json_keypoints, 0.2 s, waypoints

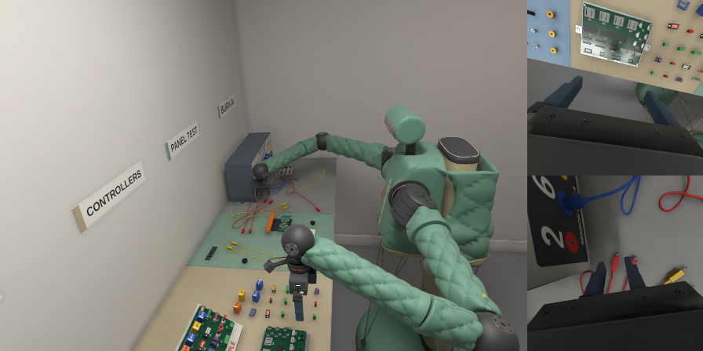R 797 -343 60, 3 -43 -90, -100 -7 0, 34. L 456 699 255, 0 0 -100, 0 -100 0, 110. Base. Camera 341 1438 987, 23 -89 -40, -97 -20 -10
{"right": {"points": [793.5, -291.7, 168.6, 823.9, -341.0, 60.1, 770.4, -344.8, 60.1]}, "left": {"points": [455.8, 699.4, 375.3, 455.7, 634.4, 255.3, 455.6, 764.4, 255.3]}, "base": [0.0, 0.0, 0.000]}

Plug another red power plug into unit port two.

{"right": {"points": [798.8, -292.7, 152.3, 827.4, -343.1, 43.9, 773.7, -345.1, 43.9]}, "left": {"points": [456.0, 699.2, 375.3, 455.8, 634.4, 255.2, 455.7, 764.4, 255.3]}, "base": [-0.1, 0.0, 0.000]}
